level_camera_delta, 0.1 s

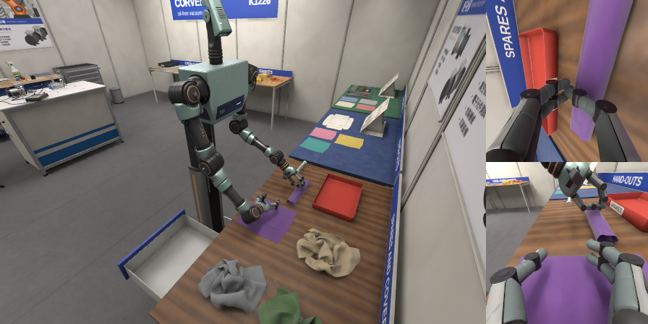R 144 866 929, 51 31 80, 84 0 -54, 60, tips 0 -39 146, 12 37 146, -12 37 146. L 348 859 1042, 65 64 -41, -54 77 35, 0, tips 0 4 144, 12 -3 146, -12 -4 146. Base. Camera 1716, -1 55 84, 100 2 0

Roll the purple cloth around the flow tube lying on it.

R500500500500500500501t500500500i500501500m500500500 L500502500500500500501t500500500i500501499m500501500 B500500500
